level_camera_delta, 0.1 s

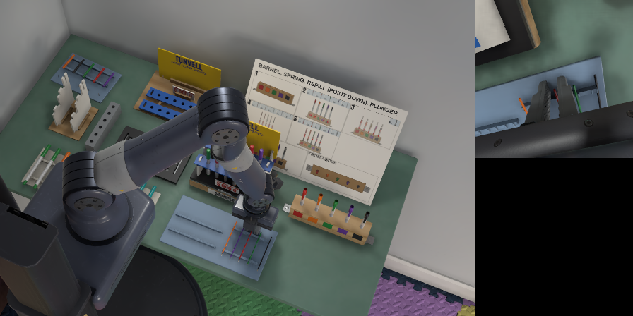R 109 1671 766, 0 100 0, 92 0 -39, 13. Base. Camera 1689, 3 86 51, 100 -4 0

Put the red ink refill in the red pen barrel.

R500501500500500500487 B500500500
